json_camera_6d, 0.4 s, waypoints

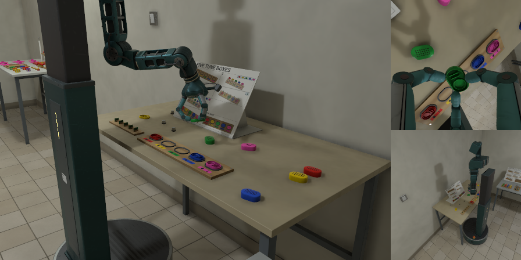R 6 -34 1298, 7 100 -4, -53 1 -85, 41, tips 0 -31 136, 24 14 137, -24 14 136. Base. Camera 495, 0 -95 -32
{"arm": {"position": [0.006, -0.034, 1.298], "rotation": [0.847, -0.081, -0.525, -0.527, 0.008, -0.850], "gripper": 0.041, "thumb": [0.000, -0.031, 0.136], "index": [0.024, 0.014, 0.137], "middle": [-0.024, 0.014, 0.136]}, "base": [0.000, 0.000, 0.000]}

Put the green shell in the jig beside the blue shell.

{"arm": {"position": [-0.017, -0.008, 1.279], "rotation": [0.458, 0.090, -0.884, -0.888, 0.014, -0.459], "gripper": 0.026, "thumb": [0.000, -0.028, 0.135], "index": [0.021, 0.010, 0.135], "middle": [-0.023, 0.011, 0.136]}, "base": [0.000, 0.000, 0.000]}
